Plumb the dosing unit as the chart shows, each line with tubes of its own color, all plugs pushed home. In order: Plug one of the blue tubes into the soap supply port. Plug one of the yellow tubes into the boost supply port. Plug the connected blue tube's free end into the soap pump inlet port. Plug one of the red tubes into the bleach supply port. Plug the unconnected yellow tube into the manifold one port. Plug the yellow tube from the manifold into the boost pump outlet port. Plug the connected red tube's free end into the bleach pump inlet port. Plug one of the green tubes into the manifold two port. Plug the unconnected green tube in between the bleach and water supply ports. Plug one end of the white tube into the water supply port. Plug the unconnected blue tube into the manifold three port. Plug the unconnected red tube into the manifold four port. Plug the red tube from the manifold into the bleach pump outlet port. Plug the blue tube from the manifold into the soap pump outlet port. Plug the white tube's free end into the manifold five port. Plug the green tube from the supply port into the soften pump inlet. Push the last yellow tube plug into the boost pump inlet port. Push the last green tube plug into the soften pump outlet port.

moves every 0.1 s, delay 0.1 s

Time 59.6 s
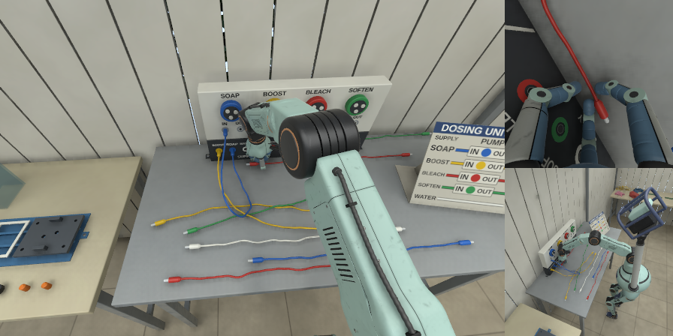C549 R506668403513597518424521439021t500480647i515508646m484509647e524566320 E494549

Rt500506500i497499501m505498500
R499504501t500506500i497500501m505498500
R499504500t500506500i497500501m505498500
R499504500t500506500i497500501m505498500
R499504500t500507499i497500501m505498500
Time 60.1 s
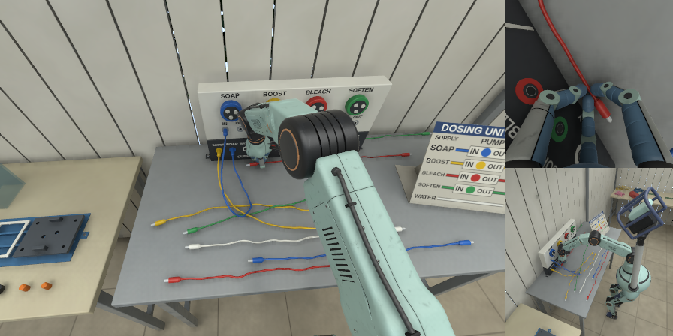C549 R506669403513597518424521439007t500488648i511505646m490504647e524566320 E494549

R498504500t500508499i496499501m506498500
Ri499502500m506498499
Rt500502498m507497499
R499505500t500505497i497501499m505499498
R499503500t500510495i490497496m510496494
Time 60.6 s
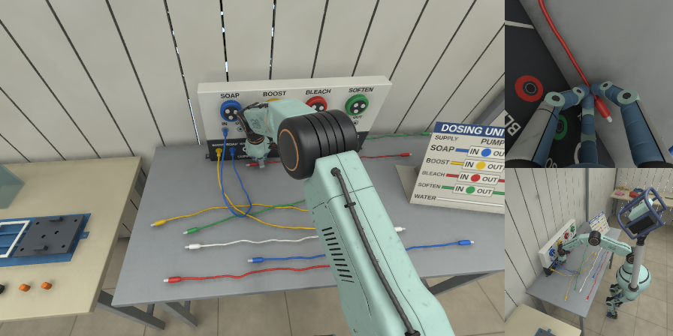C549 R505668403513597518424522439003t500492648i512504647m493502648e524566320 E494549

R500500500t500515493i484494492m515493490
R500496500t500517491i480492489m519491487
R500490500
R500485500
R500484499
